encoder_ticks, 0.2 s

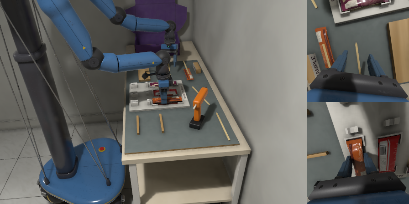R joints -16 13 72 0 -85 16, 498 -95 45, 0 0 -100, 0 100 0, 37. L joints 12 30 48 17 -86 53, 572 255 66, -6 -30 -95, -92 38 -6, 61. Torso joints 770. Base. Camera 392 -1207 772, 4 83 -55, 100 -8 -4
1865,2201,2868,2046,1077,2233,37,2183,2392,2595,2236,1069,2652,61,770,0,0,2048

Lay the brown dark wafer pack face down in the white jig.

1864,2205,2844,2046,1098,2234,35,2183,2391,2595,2237,1069,2652,61,770,0,0,2048
